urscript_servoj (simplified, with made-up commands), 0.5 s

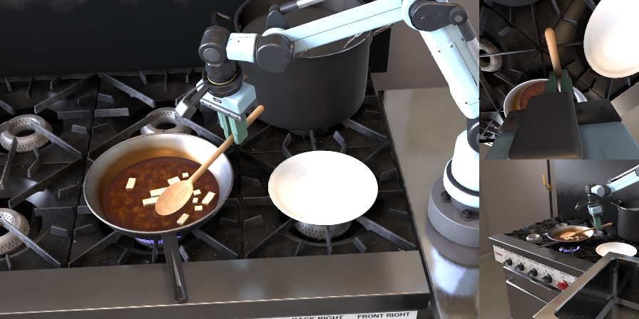R joints -20 31 115 -9 95 116, 422 120 1015, -2 -18 -98, -99 11 0, 11. Camera -224 1066 1937, 42 -63 -65, -85 -53 -4
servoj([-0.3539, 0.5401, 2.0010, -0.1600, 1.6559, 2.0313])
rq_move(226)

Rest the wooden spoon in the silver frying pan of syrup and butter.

servoj([-0.3904, 0.6614, 2.0526, -0.2382, 1.7319, 2.1507])
rq_move(255)
